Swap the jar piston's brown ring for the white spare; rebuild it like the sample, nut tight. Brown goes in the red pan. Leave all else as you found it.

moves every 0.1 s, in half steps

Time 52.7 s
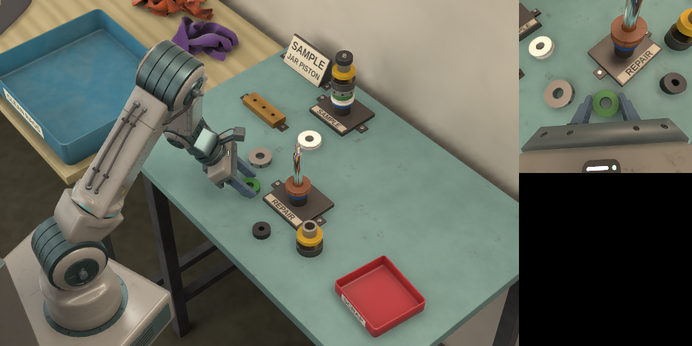C547 R479865577558582501502500400047e450741531

hold
hold
R500496500
R505486496500502500500
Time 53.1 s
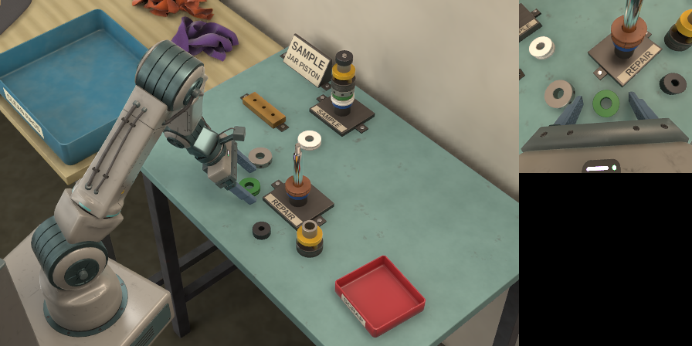C547 R479865577558582501502500400084e450741531

R515474490500504500500
R540458477500506500500
R566450466500508500500
R585450458500510500500
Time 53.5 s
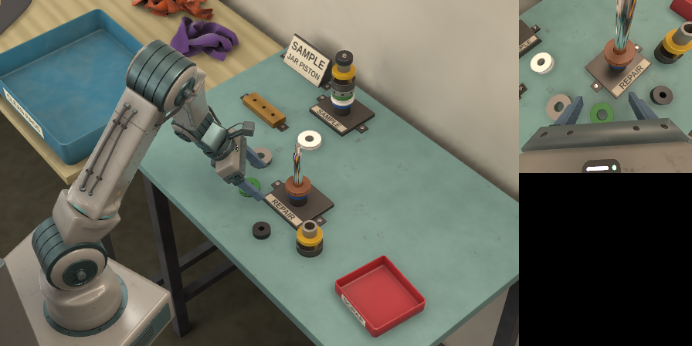C547 R486857573558582499498500400084e447736524

R590458459498512501500
R581470466498510501500e512496464
R567484478500506500500
R545502489
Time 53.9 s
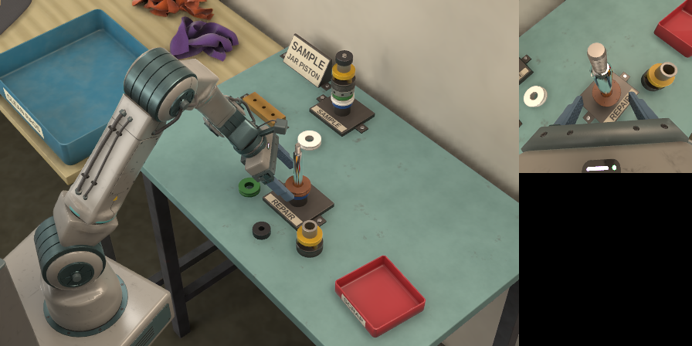C547 R502851566557582495491500400084e449734517

R529512494
R512510498
R504504499
hold
